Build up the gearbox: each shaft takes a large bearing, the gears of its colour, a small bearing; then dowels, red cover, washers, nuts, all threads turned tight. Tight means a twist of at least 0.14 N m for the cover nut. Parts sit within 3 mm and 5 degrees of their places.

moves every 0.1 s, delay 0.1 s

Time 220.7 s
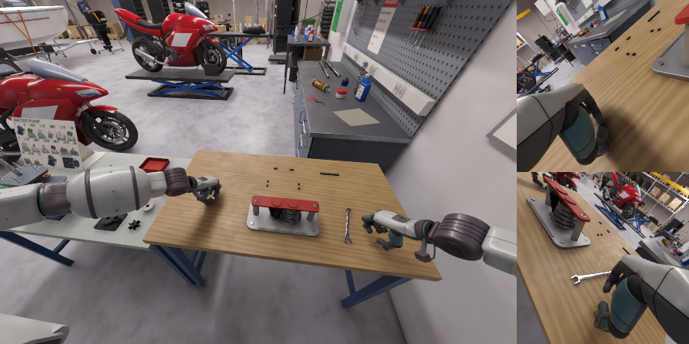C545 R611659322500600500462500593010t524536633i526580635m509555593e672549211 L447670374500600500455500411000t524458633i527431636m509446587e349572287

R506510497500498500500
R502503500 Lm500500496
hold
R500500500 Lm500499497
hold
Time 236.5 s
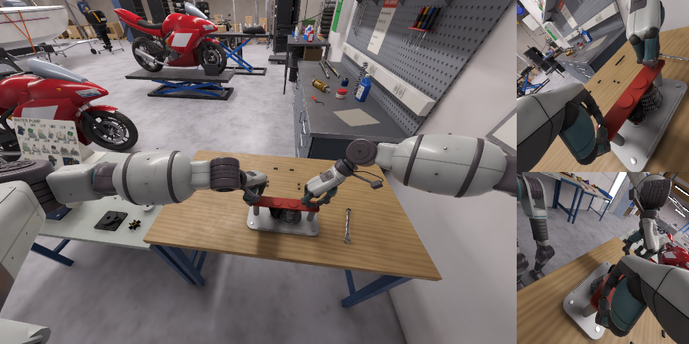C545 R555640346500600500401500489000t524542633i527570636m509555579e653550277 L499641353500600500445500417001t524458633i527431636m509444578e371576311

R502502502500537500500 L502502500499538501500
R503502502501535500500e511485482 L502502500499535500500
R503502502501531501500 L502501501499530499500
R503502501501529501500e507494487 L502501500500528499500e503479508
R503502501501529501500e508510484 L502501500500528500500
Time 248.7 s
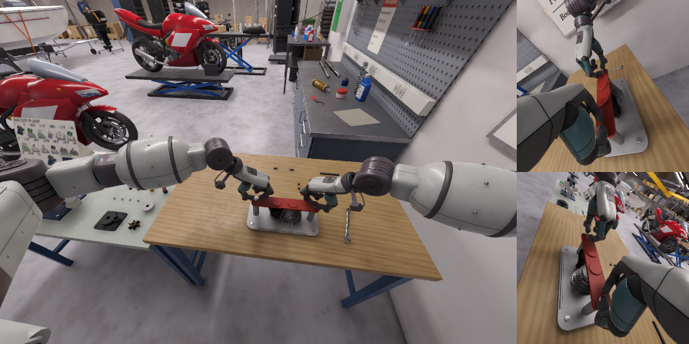C545 R556640346501600500418501558005t524540633i526577636m509554593e661558261 L499641353499600499403499475005t524460633i526423635m509446592e368575309

R499500501499467501500 L500501499501467499500
R499500500499465501500e488520517 L500500500501465500500
R499500500499460500500e484533519 L500500499501461500500
R499501500498456500500 L500500500501457500500
R499500500498452500500 L500500499501452500500
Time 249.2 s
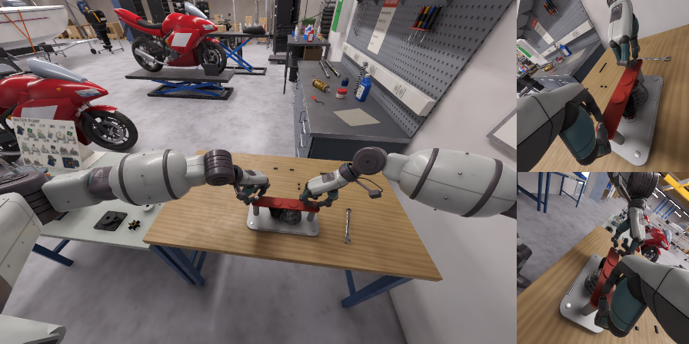C545 R555640346500600501400500507005t524540633i526577636m509554593e657564267 L499641353500600499430499428005t524460633i526423635m509446592e368582306

R499499500498447500500 L499500500501446501500
R499500500499444499500 L500501499500443501500e551538519
R499500500499443499500 L501501498500443501500
R499499500499458499500 L501500499501458502500
R499500500498479498500 L501501498501479503500
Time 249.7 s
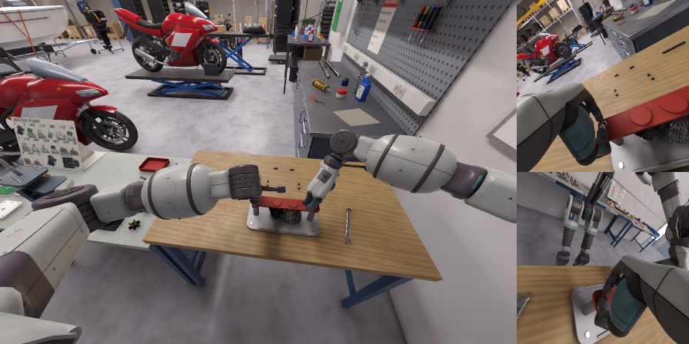C545 R555641346499600501432500426005t524540633i526577636m509554593e643570286 L498641352502600499513499401006t524461633i526423635m509446592e386599312

hold
hold
hold
R500500500500500500500
R500500499
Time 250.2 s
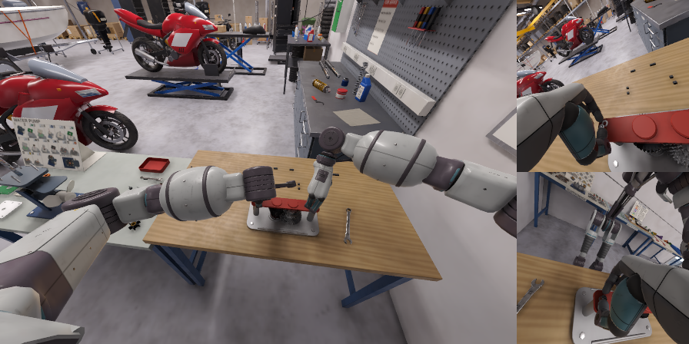C545 R555641346500600500447500415005t524540633i526577636m509554593e639571291 L498641352500600500531500405005t524460633i526423635m509446592e393603314

hold
R499499499
Re500496501
hold
hold
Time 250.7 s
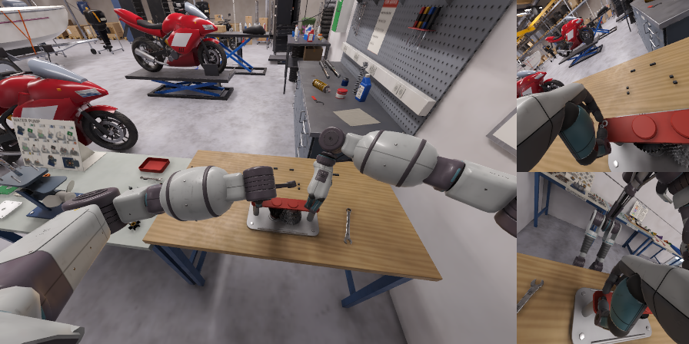C545 R555640345500600500447500415005t524540633i526577636m509554593e639570291 L498641352500600500531500405005t524460633i526423635m509446592e393603314

hold
hold
Rt500501500i500498500 Lt500499500i500502500
Rt500505500i501495500 Lt500496500i501505500
Ri501495500 Lt500496500
Ri501495500 Lt500501500i501505500
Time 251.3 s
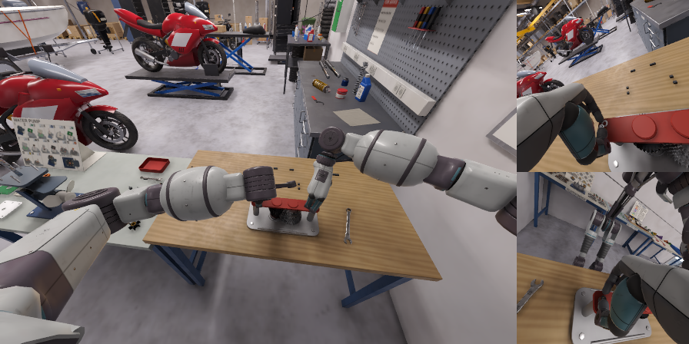C545 R555640345500600500447500415003t524541633i527575636m509554593e639570291 L498641352500600500531500405003t524459633i527425635m509446592e393603314

Rt500498500i500495500 Li500505500
Ri500495500 Li500505500
R500501500t500501499i500498499 Lt500499500i500501500
Rt500505498i501496497m500500497 L500500500t501496499i501502498m500500499
Rt501509496i502494495m500499496 Lt501494498i501503497m500500496
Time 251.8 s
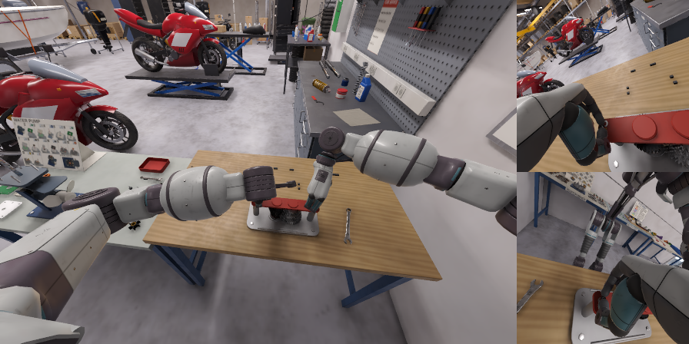C545 R555640345500600500447500415000t524542633i527570636m509554593e639570291 L498641352500600500531500405001t524460633i527431636m509446592e393603314

Ri502492495m500499496 Li501505498
R500500500500504500500t501509497m500500496 L500500500500504500500m500500496
R500500500500522500500m500500496 L500500501500522500500t501494498i501506498m500500496e475483496
R501501501500542500500m500500496 L500500501500542500500i501506497m500500496
R501501501501554500500m500500496e534498458 L500500500500554500500t501493497m500500496e446463483
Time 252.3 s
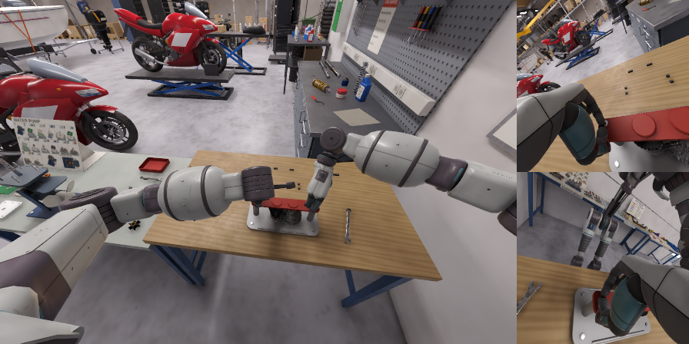C545 R554640345500600500438500421000t525543633i528570636m509554586e641570289 L499641352500600500521500402000t524459633i528431636m509445587e390601313

R501501501501556500500 L500500500500557500500
R501501500501554501500m500500496 L500500500500554499500t501492497i501508496m500499497
R502501500501550502500e527492457 L500500501499550498500e469468488
R502501500502545502500 L499500501499545498500t500491496m500499497
R501501500502540501500m500502498 L499500501499541498500
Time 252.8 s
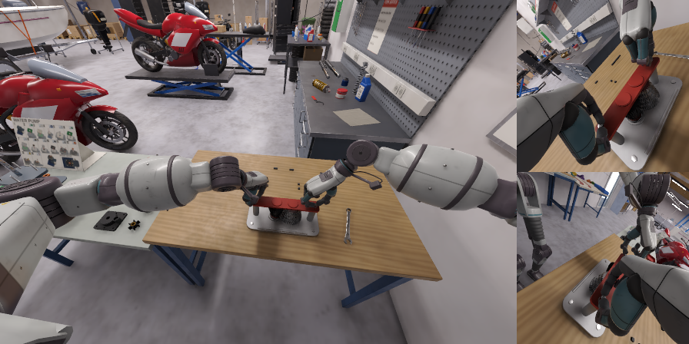C545 R555640346501600499400501500000t524543633i528571636m509554581e655568269 L499641352498600500435499424000t524458633i527431636m509445582e370584307

R501501499501537501500 L499500501499537499500
R501501499501536501500 L500500501499536499500e500478510
R501501499501536501500e506514479 L500500501500536499500
R501502499501537500500e503525480 L500500501500536499500
R501502499501538500500 L500500501499537500500
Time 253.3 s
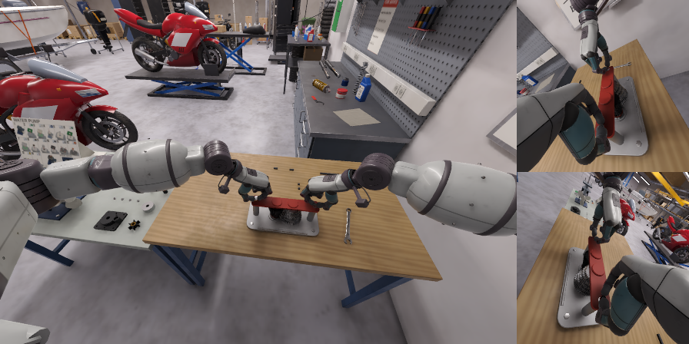C545 R556640346501600499421501561000t524543633i528571636m509556579e661567258 L499641352499600500402499479000t524458633i527430636m509444580e368573310

R500501499501539500500 L500500502499539500500e521508516
R500501499502540500500 L500500501499540500500e527522514
R500501499502544499500 L500500501500544501500
R500501499501549499500 L500500501500549501500
R500501499501553499500 L500500501500553501500
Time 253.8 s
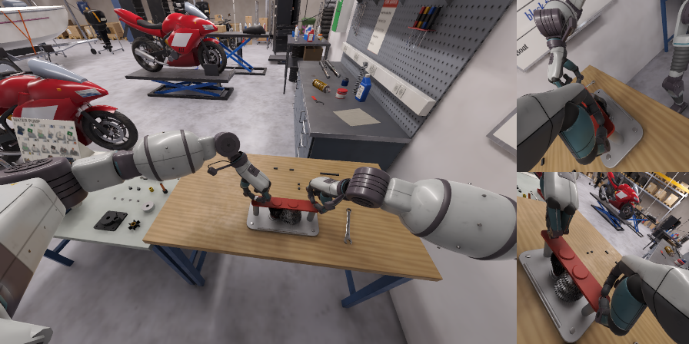C545 R556640346500600499477501597000t524544633i528571636m509556579e659578256 L500641352500600500411500545000t524457633i527430636m509444580e379579317

R500502499501554499500e467533538 L500500500499554501500
R500501499501547499500e468523539 L501500500499547502500
R500501500500528498500 L501500501499528502500t502492496i502510494m500500499
hold
hold
